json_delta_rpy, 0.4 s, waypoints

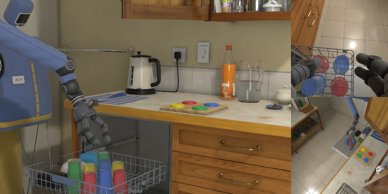R 820 -167 247, 59 4 -80, 6 -100 -1, 69, tips 0 -48 176, 15 43 178, -15 43 178. Base. Camera 2073 -1562 694, -58 80 -14, 81 59 1

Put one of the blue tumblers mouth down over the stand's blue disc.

{"arm": {"position": {"x": 27.4, "y": -10.6, "z": -73.3}, "rotation": {"roll": 0.7, "pitch": -6.3, "yaw": -5.7}, "grip": 0.47, "thumb": {"thumb_x": 0.0, "thumb_y": 0.1, "thumb_z": 0.1}, "index": {"index_x": 0.0, "index_y": 4.0, "index_z": 0.0}, "middle": {"middle_x": 0.0, "middle_y": 4.0, "middle_z": 0.0}}}
